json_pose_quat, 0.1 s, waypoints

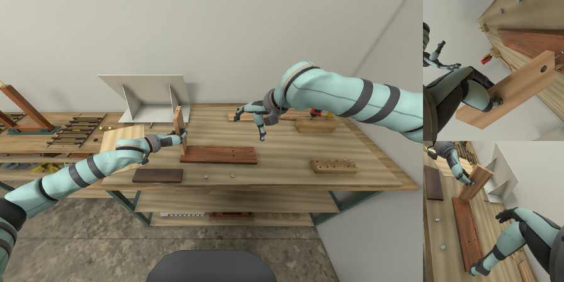R 469 -118 273, 0 0 -100, 82 57 0, 81, tips 13 -17 99, 18 96 100, 3 97 101. L 551 130 182, 95 -12 -28, 12 99 -2, 9, tips 11 -28 104, 15 -49 104, 3 -50 106. Base. Head 0 42. Camera 115 0 585, 69 0 -72, 0 -100 0
{"right": {"position": [0.469, -0.118, 0.273], "rotation": [0.001, 0.463, 0.886, 0.000], "gripper": 0.081, "thumb": [0.013, -0.017, 0.099], "index": [0.018, 0.096, 0.100], "middle": [0.003, 0.097, 0.101]}, "left": {"position": [0.551, 0.130, 0.182], "rotation": [0.600, 0.045, 0.798, -0.043], "gripper": 0.009, "thumb": [0.011, -0.028, 0.104], "index": [0.015, -0.049, 0.104], "middle": [0.003, -0.050, 0.106]}, "base": [0.000, 0.000, 0.000], "head": [-0.001, 0.732]}

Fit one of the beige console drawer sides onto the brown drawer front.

{"right": {"rotation": [0.002, 0.462, 0.887, 0.003], "thumb": [0.013, -0.018, 0.099]}, "left": {"position": [0.551, 0.130, 0.179], "rotation": [0.595, 0.046, 0.801, -0.042], "gripper": 0.000, "thumb": [0.014, -0.056, 0.091], "index": [0.017, -0.031, 0.095], "middle": [0.004, -0.039, 0.101]}, "base": [-0.001, 0.000, 0.000], "head": [0.002, 0.732]}
